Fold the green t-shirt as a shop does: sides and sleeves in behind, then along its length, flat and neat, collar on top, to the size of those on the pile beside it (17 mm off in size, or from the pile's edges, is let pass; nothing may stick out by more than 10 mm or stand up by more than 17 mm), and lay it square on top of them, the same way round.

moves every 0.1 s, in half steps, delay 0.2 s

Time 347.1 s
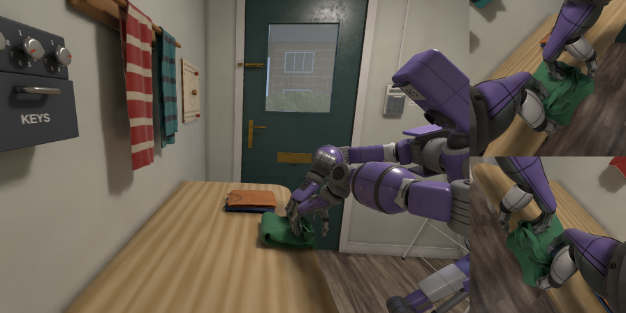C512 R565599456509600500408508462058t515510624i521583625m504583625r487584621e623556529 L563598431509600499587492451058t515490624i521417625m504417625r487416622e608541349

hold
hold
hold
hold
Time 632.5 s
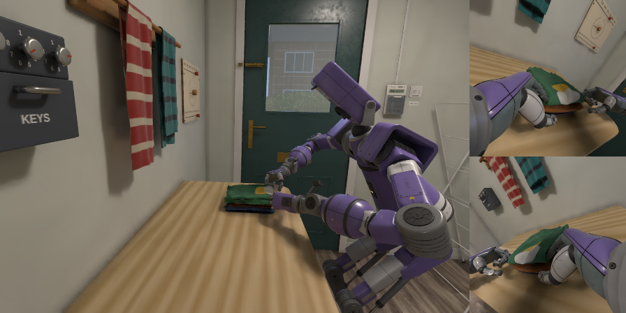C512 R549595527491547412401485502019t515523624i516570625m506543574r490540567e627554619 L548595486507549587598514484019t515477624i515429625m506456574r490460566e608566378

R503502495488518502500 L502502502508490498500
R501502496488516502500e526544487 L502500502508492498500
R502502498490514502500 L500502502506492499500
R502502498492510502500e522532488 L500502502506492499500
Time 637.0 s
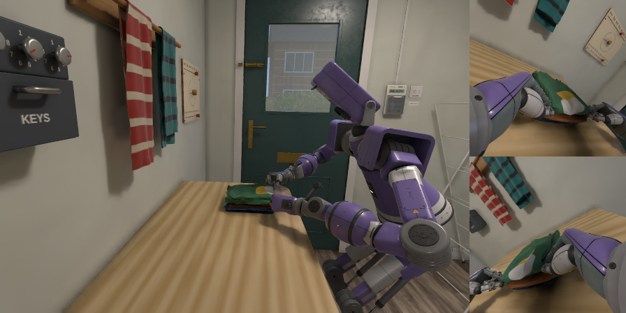C512 R546595527472534411404484524000t514539625i517551626m506544563r490542556e636571615 L545595486497540592599514497000t514461625i517447626m506455563r489457556e615578381

R501500506 L501498496
R503498506 L501500494
R503498506 L501500496
R503498504e510504498 L501498496
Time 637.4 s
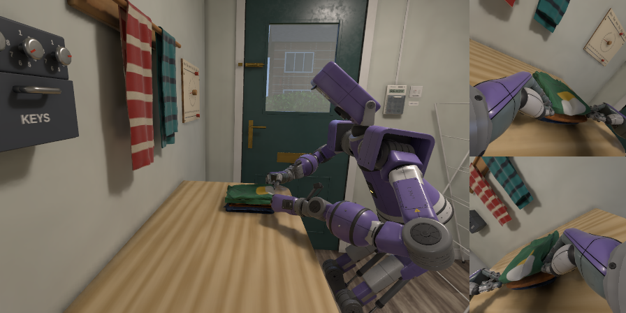C512 R546595529472534411404485524000t514539625i517551626m506545563r490544555e637571615 L545594485497540592599514497000t514461625i517447626m506455563r490457556e615577381

R503500504
R504500501
R504498501 L502500498
R504498501 L504498497
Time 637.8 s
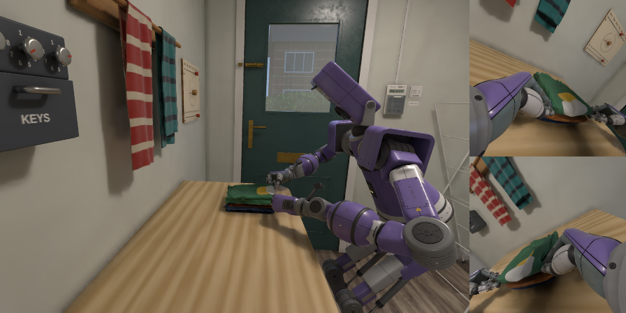C512 R547594530472534411404485524000t514539625i517551626m506545563r490544555e639571615 L546594485497540592599514497000t514461625i517447626m506455563r490457556e616576380

R506498501 L504498497
R506498501 L504498499
R506498501 L504498499
R506498501 L504498499
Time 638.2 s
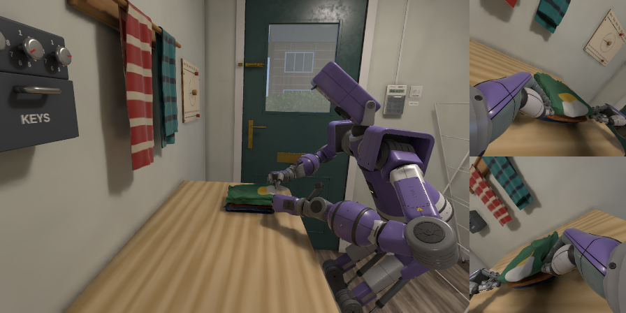C512 R548594530472534411404484524000t514539625i517551626m506545563r490544555e640571615 L546594484497540592599513497000t514461625i517447626m506455563r490457556e616576380

R506498499 L504498499
R504500499 L504498499
R504500499
L502500500
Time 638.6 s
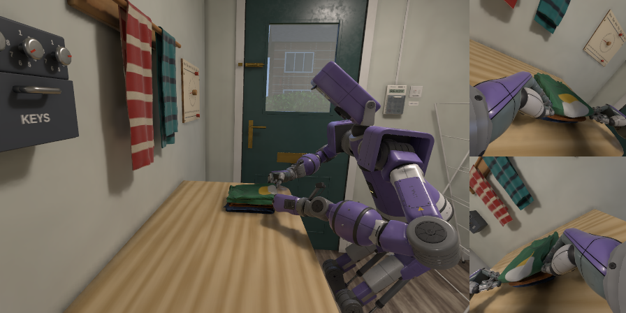C512 R549594530472534411404484524000t514539625i517551626m506545563r490544555e641570615 L547593484497540592599513497000t514461625i517447626m506455563r490457556e617575379

hold
hold
hold
R502500502t504531486i505473486m500500501r500499501 L502500500t504470486i505529485m500500501
R504500499t502516493i502488494m500499504r500498504 L504500501t502485493i502513494m500501504r500502504
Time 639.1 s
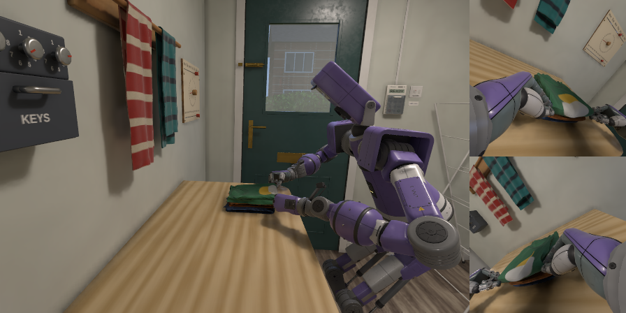C512 R550594530472534411404484524000t514539625i517551626m506545563r490544555e642570615 L547593484497540592599514497000t514461625i517447626m506455563r490457556e617575379

R504500499t501496498i499507499m500499506r500499506 L504500501t501504498i499494499m500501506r500503507
R504502499t501488499i498519501m500498508r500498508 L504502499t501512499i498483500m500502508r500503509
R506502499t501486500i499517500m500500506r500498507 L504502499t501514500i498484499m500501507
R506500499i499511500m500501504 L504500499t500511501m500500505
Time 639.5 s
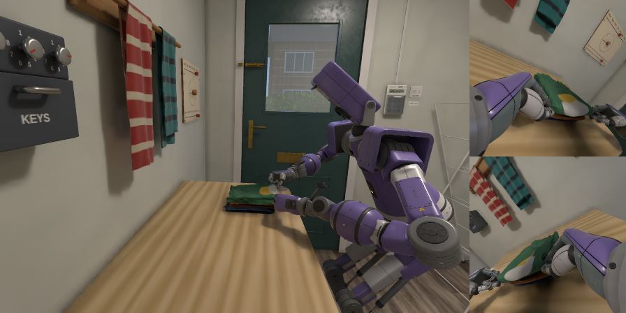C512 R550594530471534411404484524000t515538624i516554625m506544568r490542560e642570615 L548593484497540592599514497000t515462624i517445625m506456568r490459561e618575379

Rt500497500i500501499m500500502r500500502 L504498499t500504500i500498500
R503500504m500500502 L503500495i500501501
R503500507i500499500 L501500494t500499500
R502500510 L500500492
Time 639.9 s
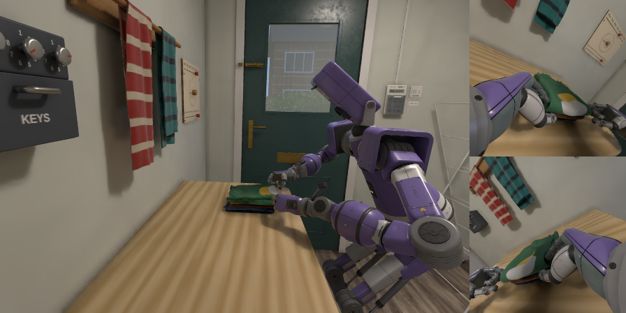C512 R551594530471534411404484524016t515526624i515568625m506544573r490540566e643570615 L549593484497540592599514497016t515474624i515431625m506457574r490460566e619575379

R502500510 L500498488
R502498512 L499498486
R503498514 L501498485
R501496516 L501498485
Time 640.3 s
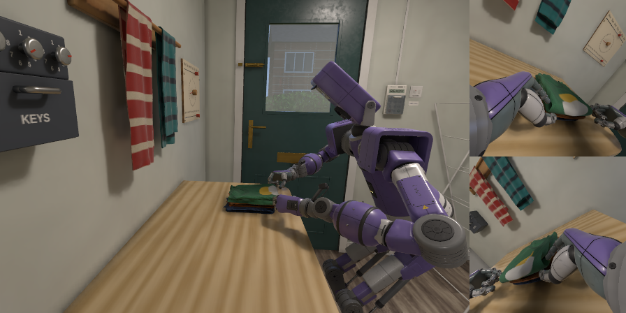C512 R552594532472534410404484524015t515526624i515568625m506544574r490540566e645570615 L549593481497540592599514497014t515474624i515432626m506457574r490460566e619573378

R499494515 L499494486
R496492513502500500500 L498492488498500500500
R495488515507500497500 L496488489494500501500
R494484513511498496500 L493484487490500500500
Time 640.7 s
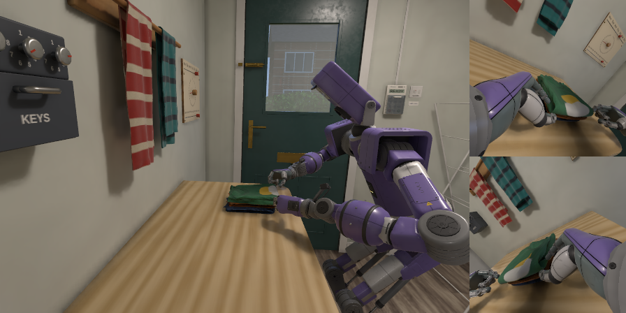C512 R552593535472535411404484524015t515526624i515568625m506544574r490540566e647568615 L549592478497540592599514497014t515474624i515432626m506457574r490460566e620570376

R494482511514498497500 L492482489487502498500
R496482509512498498500 L492482491487502498500
R495484507510498498500 L495484493488500500500
R495488505508498498500e487470507 L497488494492500500500
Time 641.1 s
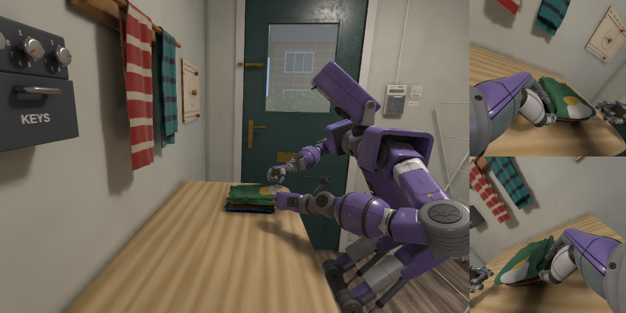C512 R551590537473542413404485522015t515526624i515568625m506544574r490540566e643558619 L547589476498547588599513496014t515474624i515432626m506457574r490460566e618563374

Re493484503 L497494496
R500498500502500500500e498492502 L498498498498500500500
hold
hold
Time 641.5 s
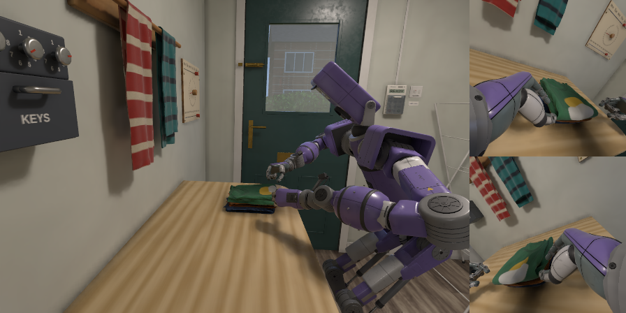C512 R550588538475547415403485520015t515526624i515568625m506544574r490540566e641551621 L547587475498551586599512495014t515474624i515432626m506457574r490460566e616558373

R496498499502498500500 L496498501498500500500
R489494498506498499500 L490494502494502499500
R484490499510498498500 L484492501492502500500
R484490499511498496500 L484492501490500500500
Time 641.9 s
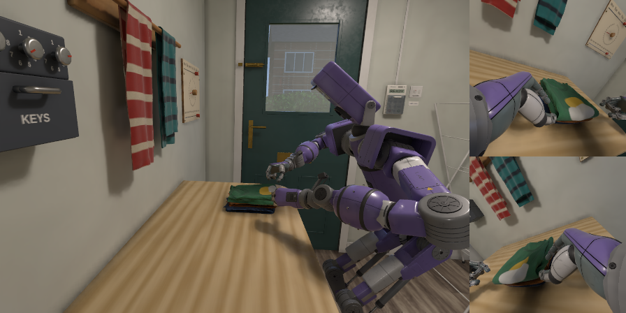C512 R550587538476548416403485519015t515526624i515568625m506544574r490540566e640550621 L546587475498552585599513495014t515474624i515432626m506457574r490460566e616558373

R480488500515498495500 L482490503485500499500e474494505
R473486499518498497500 L476486505482502500500
R469484498522496496500 L468482504480502500500
R467484496523494493500 L467484506477502498500
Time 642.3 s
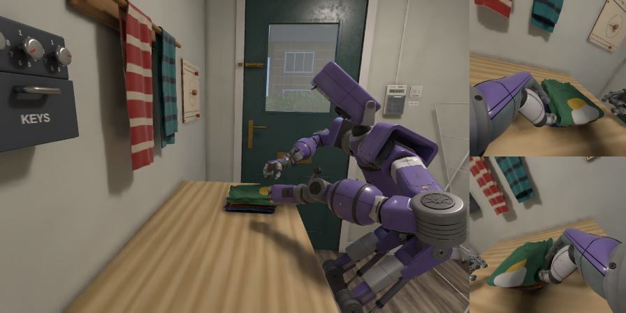C512 R546586538478556420402486517015t515526624i515568625m506544574r490540566e635547621 L542585475499560580599511493014t515474624i515432626m506457574r490460566e611557374

R466482494525492493500 L465484509475504499500
R466484492525494493500 L465484509475504499500
R464486493525494493500 L465486509475502499500
R464488495523494493500 L465488511477502498500
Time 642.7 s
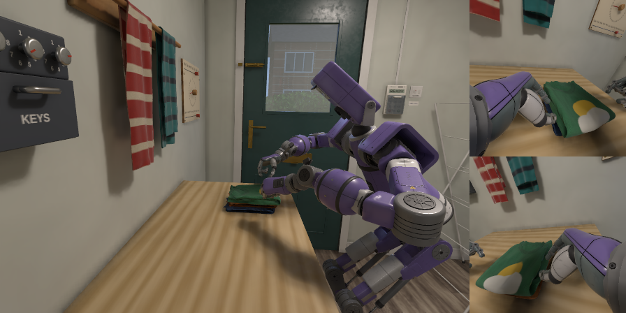C512 R539583538484570430401488511015t515526624i515568625m506544574r490540566e628551620 L535583476501572569599509489014t515474624i515432626m506457574r490460566e602559377

R464490495524494495500 L466488513478502500500
R466492494524496495500 L468490512478502500500
R466492494524496495500 L467494510480502500500
R466494494522496496500 L467496510479502498500
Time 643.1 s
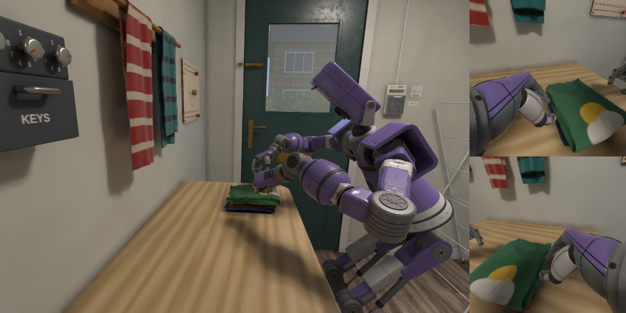C512 R532581537490581443401491504015t515526624i515568625m506544574r490540566e616556616 L528580478503583556599506486014t515474624i515432626m506457574r490460566e591561384

R466496494519496494500 L468496512480502500500
R468500494519496494500 L470498514480502500500
R468500492520496496500 L470500516482500500500
R467500488520496496500 L471500518482500500500
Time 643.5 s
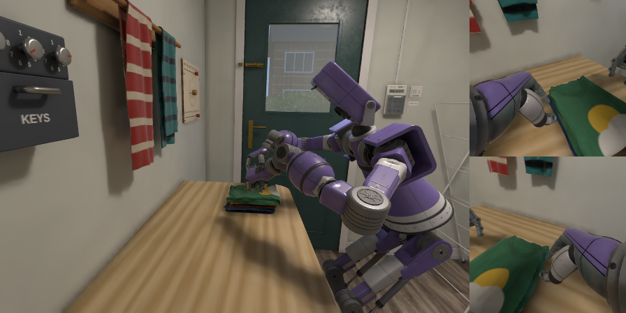C512 R525580536495589455400495500015t515526624i515568625m506544574r490540566e605558611 L522580480505590543599503483014t515474624i515432626m506457574r490460566e581561391

R469502486520496496500 L471500518482502500500
R469502486520496496500 L471502518482502500500
R469504486518498497500 L471504520482502500500
R470504483518498497500 L472504522484502499500
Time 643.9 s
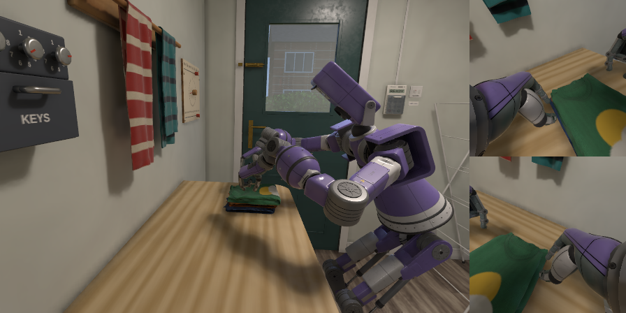C512 R519581534499595468400498496015t515526624i515568625m506544574r490540566e594558605 L516580483506595530598500482014t515474624i515432626m506457574r490460566e572559400

R470508483518496497500 L472504522484502501500e471482538
R472508483516496497500 L475506519486500501500
R477508484514498497500 L477506519486500501500
R479508486512498498500 L481506518488502500500
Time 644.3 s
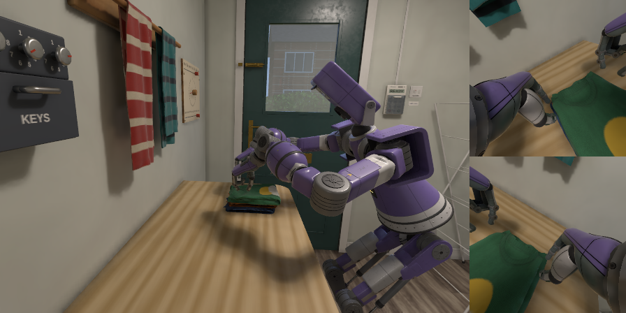C512 R512582532503598481400502494015t515526624i515568625m506544574r490540566e585557598 L510581487506598518598497481014t515474624i515432626m506457574r490460566e565557409

R481506487510498498500 L485506515490502500500
R486506489508498498500 L486506513494500499500
R488506492506498499500 L488506511494500501500
R491504494504500499500 L493504507496500501500
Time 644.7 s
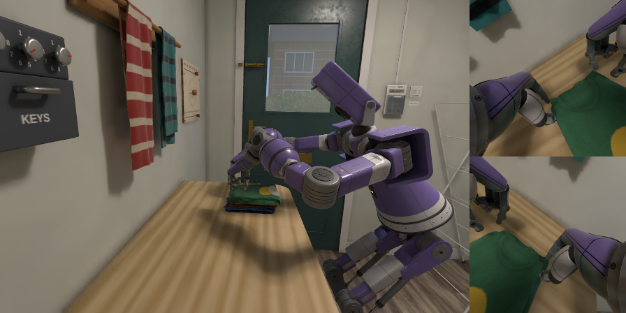C512 R508584529505599489400505493015t515526624i515568625m506544574r490540566e579556591 L506583490507599510598495480014t515474624i515432626m506457574r490460566e561555415

R493502495 L495502505
R498502498502500500500
hold
R500500500
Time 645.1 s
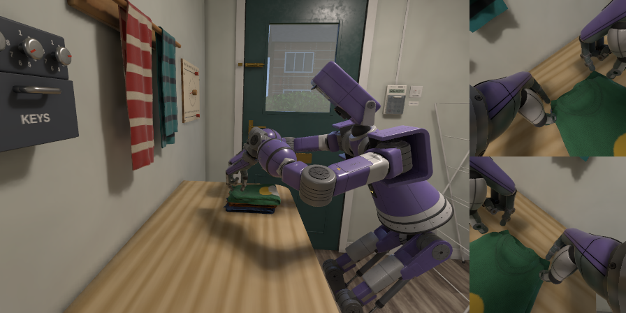C512 R506585528506599491400505493015t515526624i515568625m506544574r490540566e576556589 L504584492507599508598495481014t515474624i515432626m506457574r490460566e560554419

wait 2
R500502500 L500502500
R502506500 L500506502
R502510500 L500510502
R502512500 L502514502
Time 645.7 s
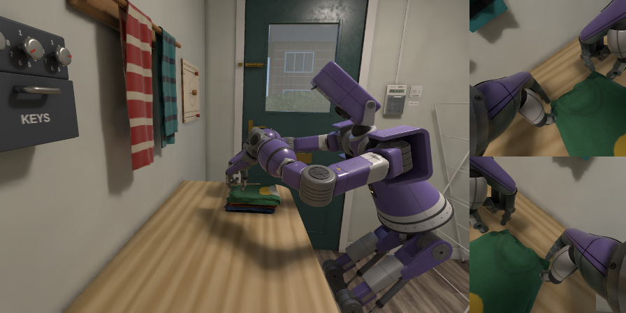C512 R506585528506599492400506492015t515526624i515568625m506544574r490540566e576556588 L504584492507599508598495480014t515474624i515432626m506457574r490460566e560554419

R502516498 L502516500
R502516498 L500518500
R502516500 L500518502
R502516500 L500516502
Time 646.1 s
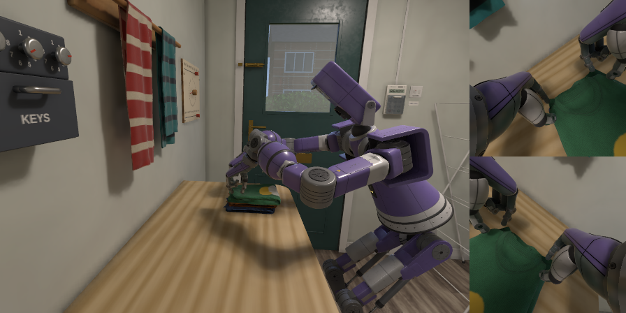C512 R507588528506599492400506492015t515526624i515568625m506544574r490540566e577557589 L504587492507599508598495480014t515474624i515432626m506457574r490460566e560556418

R502516500 L502516502
R502512500 L502514502
R500506500
R498504500t500504500i500496500 L498504500t500495500i500506500
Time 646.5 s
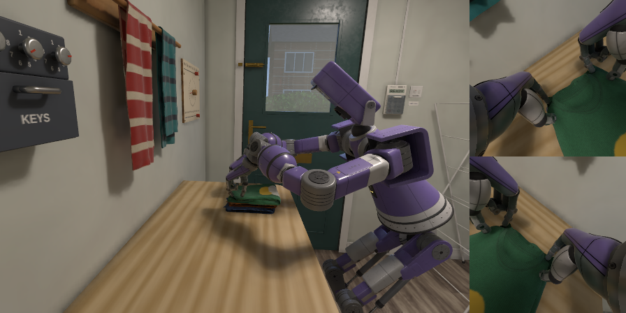C512 R507591528506599492400506492015t515526624i515568625m506544574r490540566e577559589 L505590492507599508598495480014t515474624i515432626m506457574r490460566e561558418

R496502499 L496502501
R496500499i500496500 L494502501i500506500
R494500499t500503500i500496500 L494500501t500496500i501507500
R494500499t499503500i500496500 L494500501t500496500i501506500
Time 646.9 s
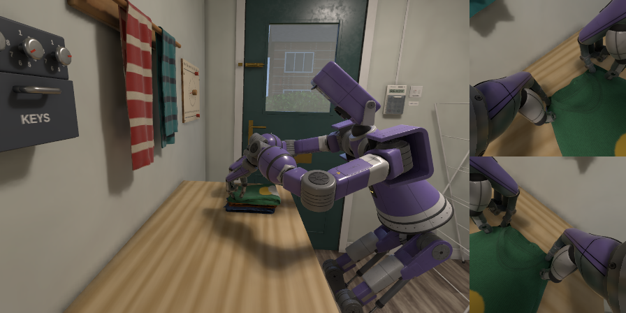C512 R507592527506599492400506492010t516529624i515565625m506544574r490540566e577559589 L504591493507599508598495480008t515470624i515437626m506457574r490460566e561558419

R492500500t499503500i500496500 L494500501t500496500i501507500
R494500499t499504500i500496500 L492500502t499496500i500507499
R494500499t500504500i500496500e498492500 L492500502t500496500i501507499
R494500501t500504500i500495500 L494500501t500495500i501506499
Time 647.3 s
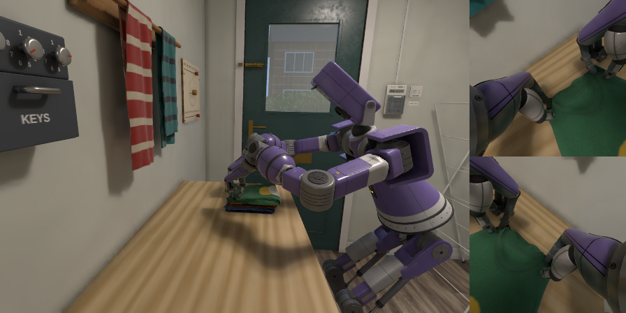C512 R505592527506599492400506492005t515532624i516560625m506544574r490540566e577559588 L503591493507599508598495481000t516465624i516445626m506457574r490460566e560558419

R494500501t500504500i500495500 L494500501t500495500i501504499
R496502499t500504500i501495500 Lt500495500
Rt500504500i501495499 L498500500t500493500i500503499
Rt500504500i501495499 Lt500492499
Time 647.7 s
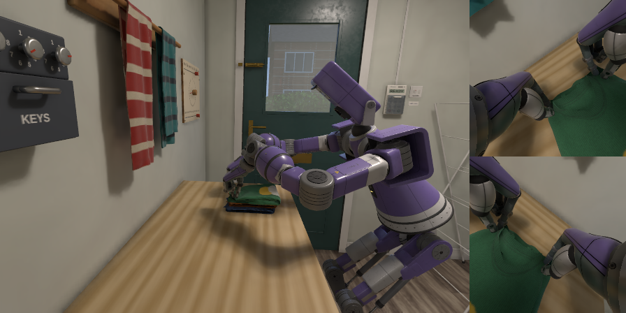C512 R504592527506599492400506492000t515537624i516555626m506544574r490540566e576558587 L501591493507599508598495480000t515462625i517450625m506457574r490460566e560558420

Rt500505500i500496499 Lt500492499
Rt500506500 Lt501487495i502511496m500500499r500500499
Rt500506500i500496499 Lt503476490i505524489m500500497r500500497
Rt501507499i501496499 Lt504466484i507533482
